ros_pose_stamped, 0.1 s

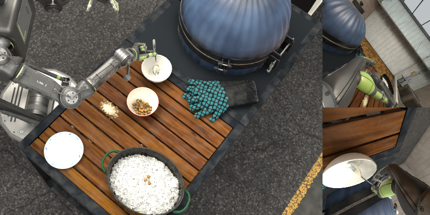R 648 50 871, 91 34 -23, -40 56 -73, 0, tips 15 38 124, 24 52 125, 7 51 124, -10 43 56, -22 42 51. L 409 91 1114, 14 -99 -3, -99 -14 5, 96, tips 15 12 123, 21 -106 124, 4 -106 125, -13 -107 122, -28 -104 102. Camera 616 -983 2546, 5 41 -91, 99 6 8
right_pose: {position: {x: 0.6481, y: 0.0504, z: 0.8710}, orientation: {x: -0.444, y: 0.648, z: -0.149, w: 0.601}}
right_gripper: {position: 0.0000}
right_thumb: {thumb_x: 0.0154, thumb_y: 0.0381, thumb_z: 0.1240}
right_index: {index_x: 0.0237, index_y: 0.0519, index_z: 0.1247}
right_middle: {middle_x: 0.0066, middle_y: 0.0508, middle_z: 0.1238}
right_ring: {ring_x: -0.0104, ring_y: 0.0432, ring_z: 0.0557}
right_little: {little_x: -0.0219, little_y: 0.0419, little_z: 0.0509}
left_pose: {position: {x: 0.4094, y: 0.0907, z: 1.1141}, orientation: {x: 0.553, y: -0.456, z: 0.514, w: 0.471}}
left_gripper: {position: 0.0960}
left_thumb: {thumb_x: 0.0150, thumb_y: 0.0120, thumb_z: 0.1231}
left_index: {index_x: 0.0211, index_y: -0.1056, index_z: 0.1242}
left_middle: {middle_x: 0.0040, middle_y: -0.1062, middle_z: 0.1253}
left_ring: {ring_x: -0.0126, ring_y: -0.1069, ring_z: 0.1215}
left_little: {little_x: -0.0282, little_y: -0.1044, little_z: 0.1022}

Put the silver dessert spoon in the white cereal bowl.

right_pose: {position: {x: 0.6481, y: 0.0494, z: 0.8643}, orientation: {x: -0.444, y: 0.648, z: -0.149, w: 0.600}}
right_thumb: {thumb_x: 0.0154, thumb_y: 0.0436, thumb_z: 0.1220}
right_index: {index_x: 0.0232, index_y: 0.0494, index_z: 0.1237}
right_middle: {middle_x: 0.0061, middle_y: 0.0488, middle_z: 0.1228}
right_ring: {ring_x: -0.0106, ring_y: 0.0435, ring_z: 0.0554}
right_little: {little_x: -0.0215, little_y: 0.0417, little_z: 0.0511}
left_pose: {position: {x: 0.4092, y: 0.0906, z: 1.1142}, orientation: {x: 0.553, y: -0.456, z: 0.515, w: 0.470}}
